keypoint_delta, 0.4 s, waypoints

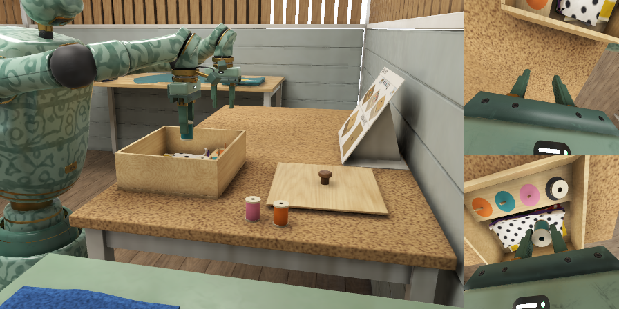R -119 250 1079, 0 100 -1, -24 -1 -97, 33. L -29 240 1373, 0 100 0, -97 0 24, 46. Base. Camera 1202, 0 29 96, 100 0 0

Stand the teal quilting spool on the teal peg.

R575509572501499495503500504 L500500500
